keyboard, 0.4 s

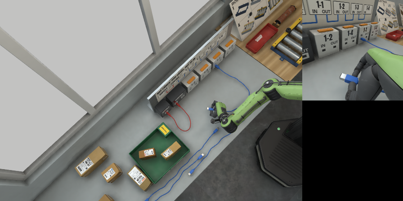R 131 1573 486, -45 87 19, 26 -8 96, 3, tips 18 33 106, 18 59 108, 7 43 70, -10 41 62. Base. Camera 1621, -14 93 33, 99 15 0

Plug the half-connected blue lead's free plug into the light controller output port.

> a23 r43 w1 i2 e8 l1 x3 middle 0 0 -3 ring 0 1 -3
